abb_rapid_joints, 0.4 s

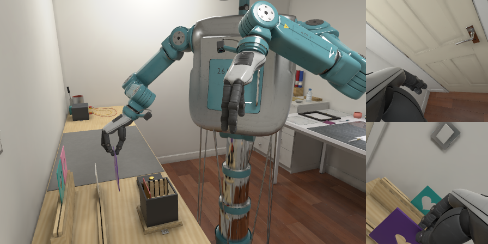R joints 6 51 -32 123 5 -94 89, 372 -357 277, 5 -4 -100, 69 -72 6, 0, tips 15 40 124, 21 53 125, 4 54 125. L joints 67 24 -55 101 38 -99 55, 526 108 490, 0 0 -100, -100 0 0, 96, tips 15 12 123, 21 -106 124, 4 -106 125. Torso joints 560. Base. Camera 1050 232 635, -87 -41 -28, -42 91 -1
T_ROB_R: MoveAbsJ [6.4,51.4,-31.9,123.4,4.9,-93.8,88.6], vmax, fine, tool0;
T_ROB_R: g_MoveTo 0.0;
T_ROB_R: Set_thumb [15.2,39.8,124.1];
T_ROB_R: Set_index [21.3,52.5,125.5];
T_ROB_R: Set_middle [4.0,53.5,125.2];
T_ROB_L: MoveAbsJ [67.3,23.7,-54.6,100.6,37.8,-98.6,54.8], vmax, fine, tool0;
T_ROB_L: g_MoveTo 96.0;
T_ROB_L: Set_thumb [15.1,11.9,123.1];
T_ROB_L: Set_index [21.2,-105.6,124.3];
T_ROB_L: Set_middle [4.1,-106.2,125.3];
Set_torso [560.4];
Set_base [0.0,0.0,0.0];

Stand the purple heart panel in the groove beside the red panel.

T_ROB_R: MoveAbsJ [9.8,40.4,-41.9,132.5,-5.5,-111.9,90.7], vmax, fine, tool0;
T_ROB_R: Set_thumb [17.0,53.2,119.4];
T_ROB_R: Set_index [20.3,42.6,121.4];
T_ROB_R: Set_middle [4.7,50.1,124.0];
T_ROB_L: MoveAbsJ [67.2,23.7,-54.6,100.6,37.7,-98.5,54.8], vmax, fine, tool0;
Set_base [-0.3,-0.1,0.0];
